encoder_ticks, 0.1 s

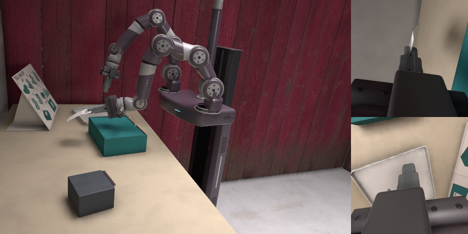R joints 17 3 24 113 25 29 -127, 419 -255 199, 27 13 -96, 96 -3 27, 0. L joints -24 32 35 104 2 -67 -91, 555 -23 164, 90 -36 -25, -23 10 -97, 0. Torso joints 673. Base. Camera 859 1165 551, -51 -80 -30, -86 50 11
2247,2087,2321,3334,2328,2378,598,0,1776,2410,2444,3234,2071,1291,1016,0,673,0,0,2048

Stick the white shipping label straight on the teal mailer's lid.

2247,2087,2321,3333,2329,2378,597,0,1720,2404,2447,3240,2101,1295,1012,1,674,0,0,2048
